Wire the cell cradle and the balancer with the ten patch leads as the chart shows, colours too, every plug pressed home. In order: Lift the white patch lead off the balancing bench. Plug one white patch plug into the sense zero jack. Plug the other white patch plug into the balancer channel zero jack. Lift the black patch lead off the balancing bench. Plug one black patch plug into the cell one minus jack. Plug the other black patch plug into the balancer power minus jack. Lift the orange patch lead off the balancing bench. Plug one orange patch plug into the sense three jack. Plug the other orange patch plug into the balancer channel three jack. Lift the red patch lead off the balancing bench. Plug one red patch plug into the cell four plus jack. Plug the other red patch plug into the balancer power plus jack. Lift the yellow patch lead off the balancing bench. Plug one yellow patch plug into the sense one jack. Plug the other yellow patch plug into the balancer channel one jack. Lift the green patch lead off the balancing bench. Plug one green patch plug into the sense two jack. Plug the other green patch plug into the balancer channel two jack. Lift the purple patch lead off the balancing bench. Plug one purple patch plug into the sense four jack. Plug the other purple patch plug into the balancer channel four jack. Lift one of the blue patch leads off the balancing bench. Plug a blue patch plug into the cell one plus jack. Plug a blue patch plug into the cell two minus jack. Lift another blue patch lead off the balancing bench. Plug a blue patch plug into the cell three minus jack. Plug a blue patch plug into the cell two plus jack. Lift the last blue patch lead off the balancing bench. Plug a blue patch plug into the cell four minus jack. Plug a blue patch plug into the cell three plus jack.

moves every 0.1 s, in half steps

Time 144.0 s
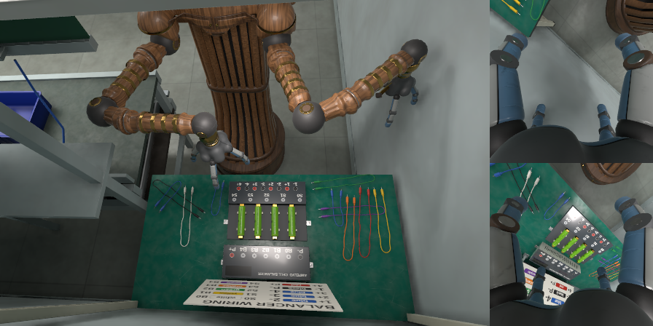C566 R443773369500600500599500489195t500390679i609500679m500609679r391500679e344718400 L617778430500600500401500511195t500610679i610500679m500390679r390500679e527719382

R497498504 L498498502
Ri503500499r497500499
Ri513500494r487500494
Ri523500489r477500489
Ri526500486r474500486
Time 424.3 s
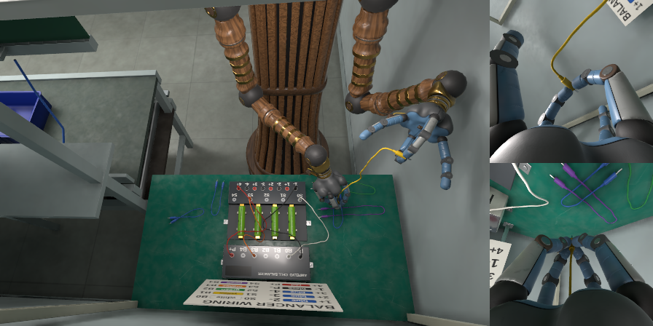C566 R562819333538581455592461506006t500487679i515500679m500513679r488500678e475776448 L581689326439500421493600505005t500515661i615500677m500491659r384500677e588774430

R498476502t500517490i476499484m500476484r523500485
R498482502i475499484
hold
hold
hold
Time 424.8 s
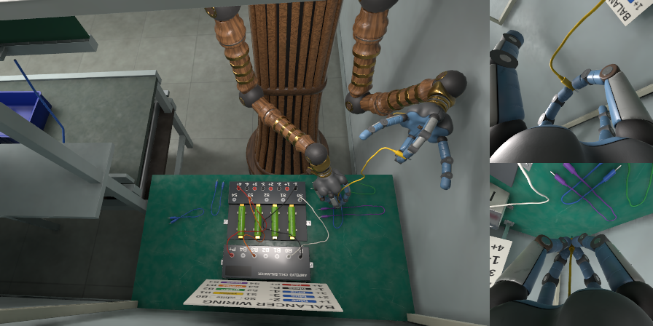C566 R562816333538581455592461506006t500487679i514500678m500512679r489500678e475775448 L581689326439500421493600505005t500515661i615500677m500491659r384500677e588774430

R478498509504506502500 L484514497504504500500
R457496514508514504500 L467532489508508500500
R435496519512520505500 L451548482510512502500
R421496524516524507500 L441560479514516501500
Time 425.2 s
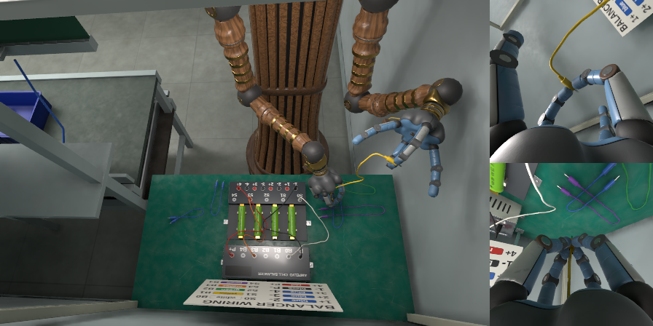C566 R554816335531585457593463495006t500487679i514500678m500512679r489500678e472776450 L575696323434504425493599511005t500515661i615500677m500491659r384500677e586775432

R413496524518528509500 L435568479516518501500
R411496524520528509500 L435572479516518501500
R411496526520528507500 L433572479518518501500
R409496526518530509500 L435570481518518499500
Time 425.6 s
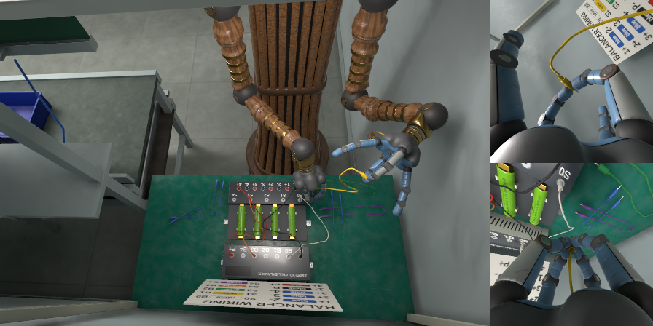C566 R534816341518592464591470470006t500487679i514500678m500512679r489500678e468777453 L560713318424511436494597525005t500515661i615500677m500491659r384500677e584775435

R409496524518530509500 L433572483518520499500
R411498524520528509500 L435572483520520501500
R413510524520526509500 L433572483520520501500
R421526522516524509500 L435572485520520499500
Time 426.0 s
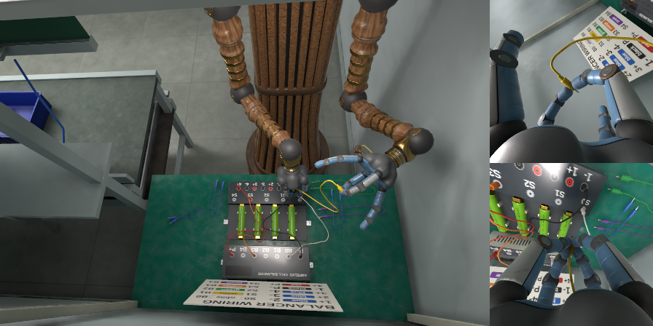C566 R514816347506597475584482448006t500487679i514500678m500512678r489500678e465777454 L545730314415519451498592539005t500515661i615500677m500491659r384500677e583775433

R443548517512518507500 L433572487520522499500e481494473
R466564512508510504500 L435572489520522501500
R484572507504506502500i475498484r522501486 L433574489522522501500
R494572502 L437576489524524499500
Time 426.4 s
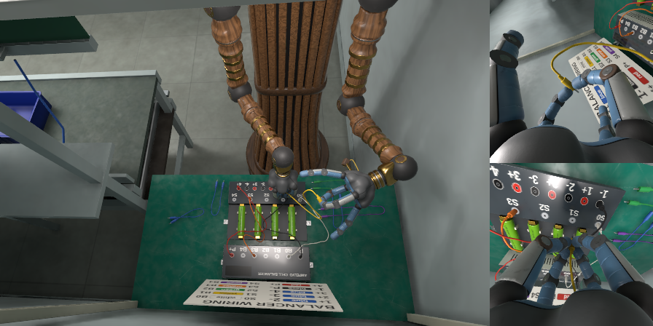C566 R505830349500598481579488439006t500487679i514500678m500512678r489500678e462777456 L530747312408524470505585553005t500515661i615500677m500491659r384500677e579773427

R500564502 L437572489524524499500
R500550502 L440570491524524501500
R500526504i476500485m500475484r524500484 L444568493524524501500
L446564492524526499500
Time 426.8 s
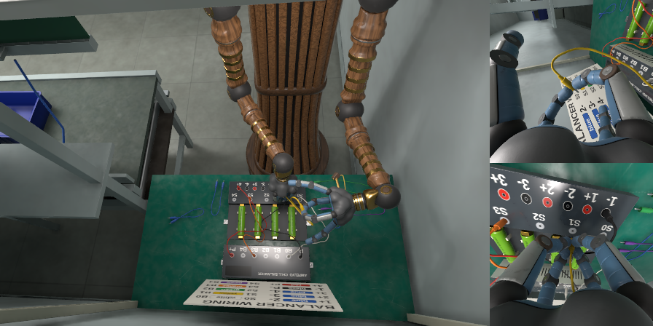C566 R505841349500598481578488439006t500487679i514500678m500512678r489500678e462777457 L516764310404526494515574566005t500515661i615500677m500491659r384500677e576770416

L450560492524526499500
L454558490524524499500
L458554490522524499500
L463548490520522499500
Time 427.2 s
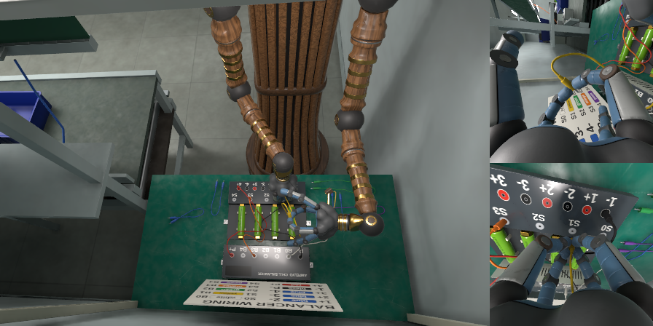C566 R505841349500598481578488439006t500487679i514500678m500512678r489500678e462777458 L505777308405523518529561574005t500515661i615500677m500491659r384500677e572762400

L474536493518518499500
L482524497514514497500
L490512500
hold
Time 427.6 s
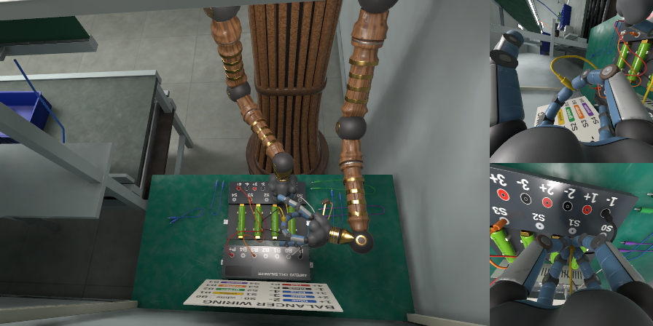C566 R505841349500598481579488439006t500487679i514500678m500512678r489500678e461777458 L501784307407521531537553576005t500515661i615500677m500491659r384500677e570754389

hold
L500496502
hold
hold
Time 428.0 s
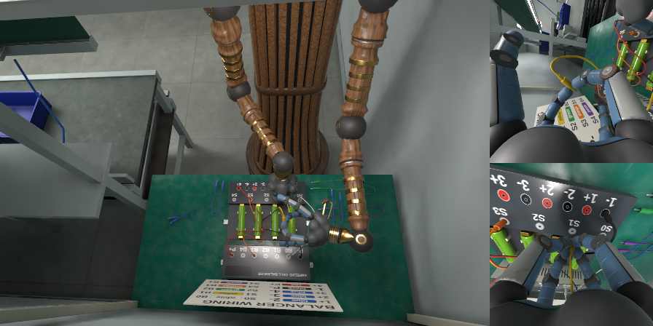C566 R505841349500598481579488439006t500487679i514500678m500512678r489500678e461777458 L501784307407522531537553576005t500515661i615500677m500491659r384500677e570754389

R500500500 L502498502
R500500500 L504498502
R500498500 L502498502
hold
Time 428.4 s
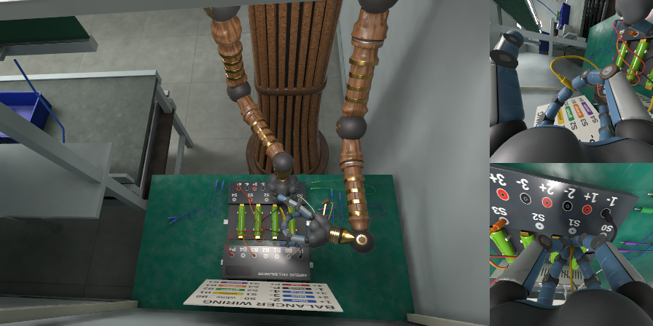C566 R505841349500598481579488439006t500487679i514500678m500512678r489500678e462777457 L501784307407522530537553576005t500515661i615500677m500491659r384500677e570754389

hold
hold
R502508502
R502518502500500502500
R502518502
